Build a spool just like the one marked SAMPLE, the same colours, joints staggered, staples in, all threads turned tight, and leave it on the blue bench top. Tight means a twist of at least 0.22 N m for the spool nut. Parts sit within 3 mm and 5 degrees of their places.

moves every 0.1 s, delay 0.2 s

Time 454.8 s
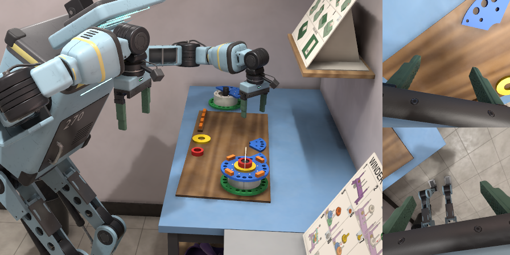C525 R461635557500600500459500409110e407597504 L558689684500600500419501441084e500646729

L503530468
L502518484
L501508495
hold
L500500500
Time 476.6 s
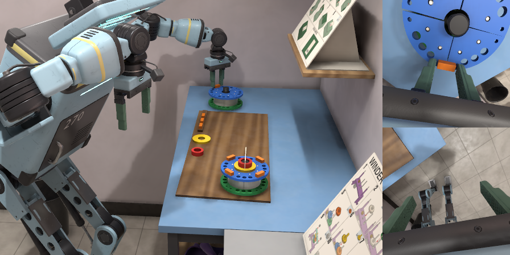C525 R461635557500600500459500409110e407597504 L529691780501600499417500445035e453623768

L492487473500488500500
L488495457500481500500
L484500444501476501500
L482501436500472500500
L481505432500470500500
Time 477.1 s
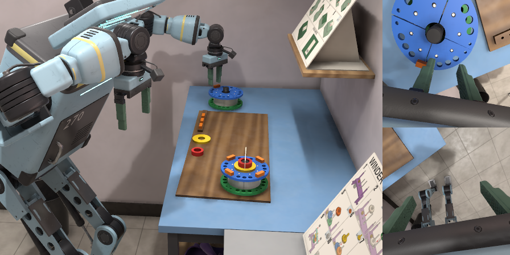C525 R461635557500600500459500409110e407597504 L524686766501600500431500428038e448621769

L481511432500471500500e502501500
L483523440500474500500e510507499
L485533449499478500500
L490529465499485501500
L495518483499492500500
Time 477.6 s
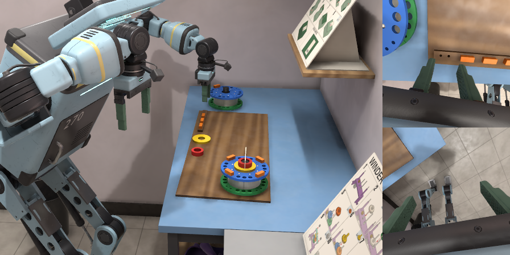C525 R461635557500600500459500409110e407597504 L513695729501600501480501402038e449620768

L498508494
L499503498
hold
hold
L500504498
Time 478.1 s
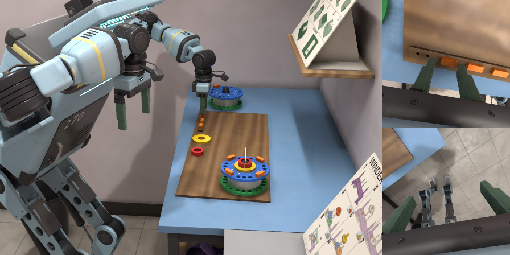C525 R461635557500600500459500409110e407597504 L511700724501600500487500401038e451621768

L500509496500499501500
L500511497
L501509499
L500506499
L500504500500500500483
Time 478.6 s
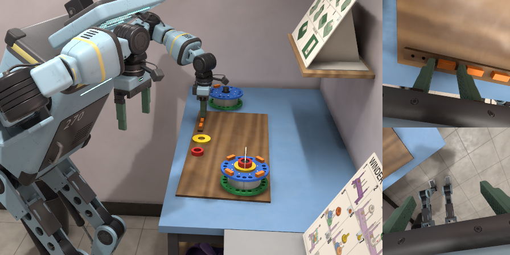C525 R461635557500600500459500409110e407597504 L511703723500600500488500401038e453622767

hold
L500500500
hold
L500499500
L500494500
L500487500
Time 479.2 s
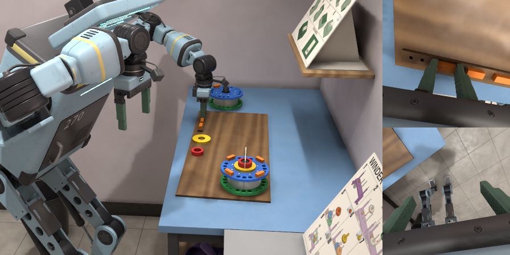C525 R461635557500600500459500409110e407597504 L511705723499600500488500401029e454623767

L501475503500498500500
L504465509500494500500
L508470523500486500500
L512481537500478499500e489497502
L516492548500472499500e491500502
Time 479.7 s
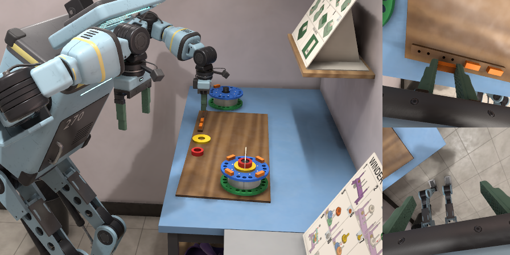C525 R461635557500600500459500409110e407597504 L513693726500600500494500400029e449620768

L518498554500468499500
L517500551500470499500
L514500543500475499500
L509500528500483500500
L505500514500491500500
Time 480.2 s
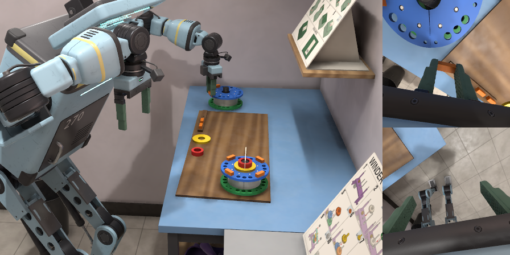C525 R461635557500600500459500409110e407597504 L522689752501600499546499411029e447619768

L502500505
hold
L500500500501500500500
hold
hold
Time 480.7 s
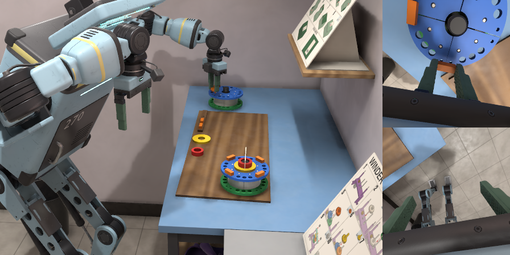C525 R461635557500600500459500409110e407597504 L524689758501600499556498417029e448619768

L500502499
L499503499
L499504499
L500505500
L500506500
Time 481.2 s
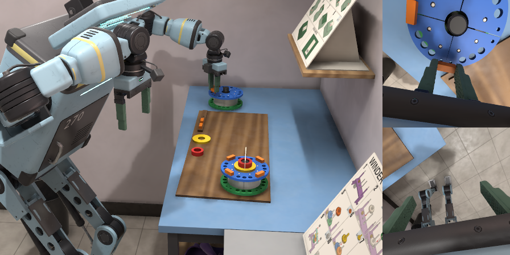C525 R461635557500600500459500409110e407597504 L524690758501600499556499417029e448619768

L500505500
L500504500500501500500
L500504500500502500500
L500503500
L500502500
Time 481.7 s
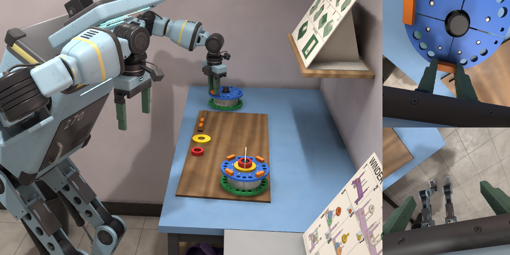C525 R461635557500600500459500409110e407597504 L524693758501600499556499417029e449620768

hold
hold
hold
L500500500500500500510
L500500500500500500506
hold
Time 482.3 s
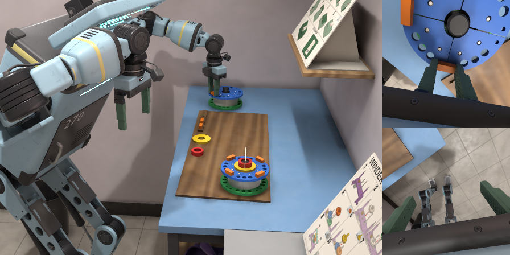C525 R461635557500600500459500409110e407597504 L524694758501600499555499417029e449620768

hold
L500497500
L500492500
L500488499
L500486499
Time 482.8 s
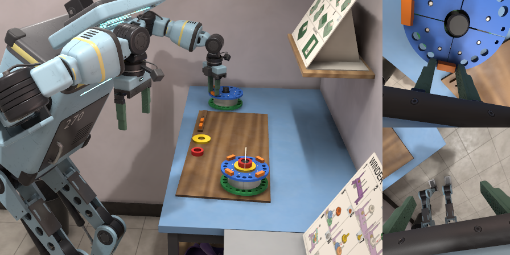C525 R461635557500600500459500409110e407597504 L524692758501600499555499417035e448620768

L498489493500503500500
L495495482500508500500
L491499467500515501503e497502501
L486500451500522501500e499504501
L484501440500526500500
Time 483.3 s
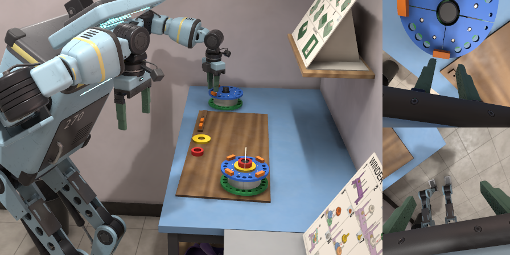C525 R461635557500600500459500409110e407597504 L521688750501600500544499410036e447619768

L483504437500528500500
L483513440500527501500
L484525445500524501500
L488528459500517501500
L493522477499510501500
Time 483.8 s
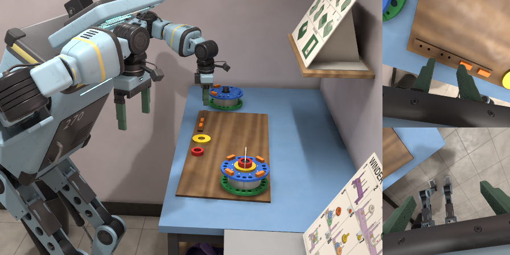C525 R461635557500600500459500409110e407597504 L512693718500600500496501400038e454622767

L497512490499505500500
L499505497
L500501499
hold
hold
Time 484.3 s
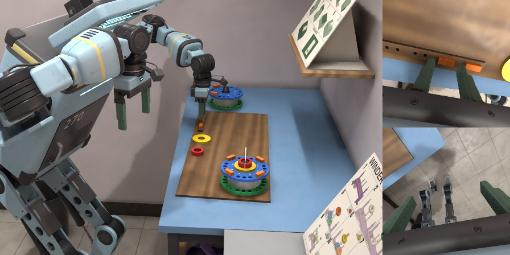C525 R461635557500600500459500409110e407597504 L510700711500600500486500401038e458625766

hold
L500504500500499500500
L500509500
L500511500
L500510500
L501506500
L501503500500500500483
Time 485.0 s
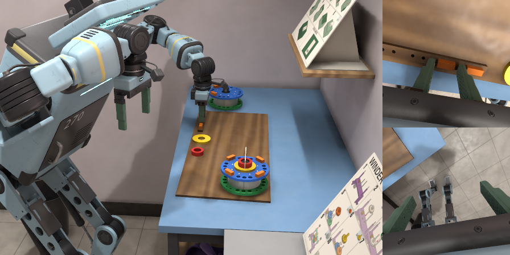C525 R461635557500600500459500409110e407597504 L510704711500600500487500401038e460626765

hold
hold
hold
hold
L500495500
L500487500
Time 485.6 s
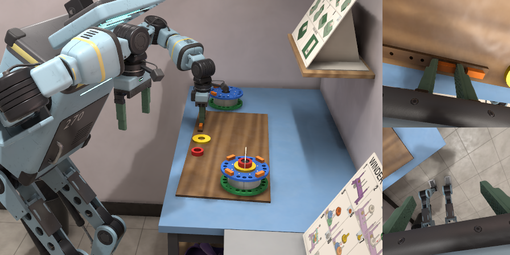C525 R461635557500600500459500409110e407597504 L510704711500600500487500401029e460626765

L503474503500501500500
L507465508500504500500e490497504
L517470520500512500500
L527481533500519501500
L536492543499525501500
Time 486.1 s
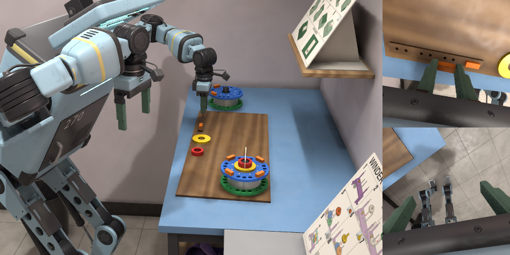C525 R461635556500600500459500409110e407597504 L514691715501600500478500402029e457624766

L541498549499528500500
L543501551500530499500
L543500551501530499500
L539500546501527499500
L532501538500523499500
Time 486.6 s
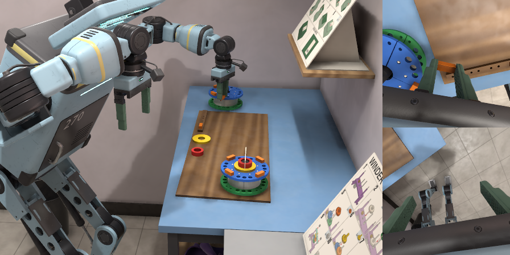C525 R461635557500600500459500409110e407597504 L536689741500600498433499426029e462627764

L521501525501515499500
L511501513501508499500
L504500504
L501500501
hold
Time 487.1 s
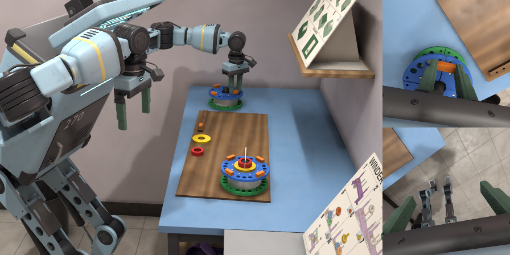C525 R461635557500600500459500409110e407597504 L546689753501600499417500445029e469631761

hold
L501502500
L501503500
L500504500
L500505500500501500500
L500505500
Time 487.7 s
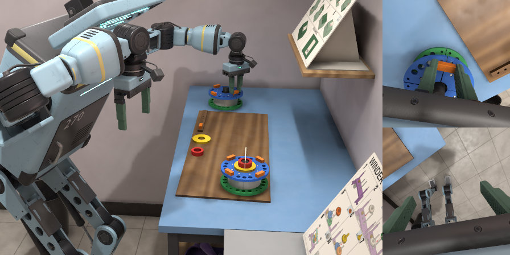C525 R461635557500600500459500409110e407597504 L546690753501600499417500445029e469631761

L500505500
L500505500
L500504500
L500503500
hold
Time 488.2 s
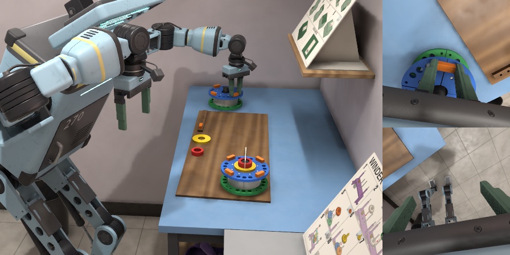C525 R461635557500600500459500409110e407597504 L546693753501600499416500445029e469632761

hold
hold
L500500500500500500510
L500500500500500500506
hold
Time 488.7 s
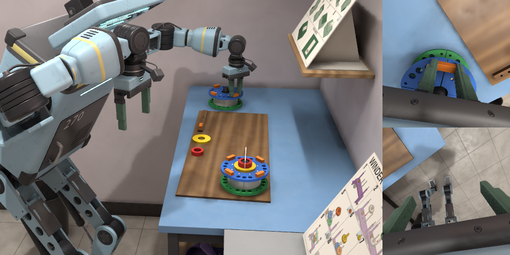C525 R461635557500600500459500409110e407597504 L546693753501600499416500445030e469632761

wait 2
L500496500
L500492500
L500490500
L499492497500499500500
L493496489500495500500
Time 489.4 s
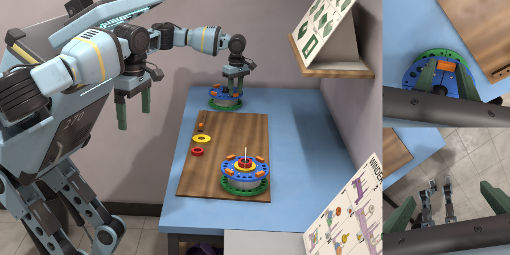C525 R461635557500600500459500409110e407597504 L546691753501600499416500445035e469631761

L485499478500490500503
L474500463500483500500
L466500452500478500500
L462500446500475501500e487495506
L461500442500473501500
